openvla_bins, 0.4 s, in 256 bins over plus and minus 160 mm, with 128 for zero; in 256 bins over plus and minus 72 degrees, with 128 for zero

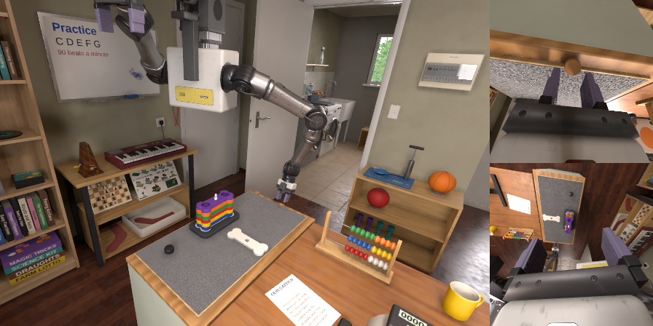R -317 -349 637, -6 92 39, -92 -20 33, 94. L 212 200 1397, -27 95 14, 75 30 -60, 37. Base. Camera 763, 6 -92 -39

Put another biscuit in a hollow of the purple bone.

128 128 128 128 128 128 255 128 131 129 129 127 127 99 128 128 128
